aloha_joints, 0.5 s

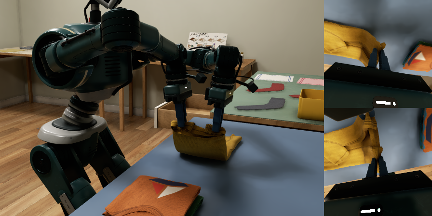R joints 110 25 -108 120 -88 77 -87, 375 -63 937, 17 -5 -99, 0 -100 5, 8. L joints 83 -1 -76 66 83 -100 -114, 485 -65 938, -8 -5 -100, 0 -100 5, 8. Torso joints 353. Base. Camera 746 -1080 1262, -38 89 -25, 92 40 1
[1.451, -0.015, -1.320, 1.153, 1.445, -1.739, -1.994, 0.07, 1.927, 0.433, -1.879, 2.093, -1.528, 1.339, -1.523, 0.07, 0.353, 0.000, 0.000, 0.000]

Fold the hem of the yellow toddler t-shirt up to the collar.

[1.450, -0.013, -1.320, 1.156, 1.445, -1.738, -1.993, 0.08, 1.929, 0.424, -1.881, 2.090, -1.529, 1.345, -1.517, 0.07, 0.353, 0.000, 0.042, 0.000]
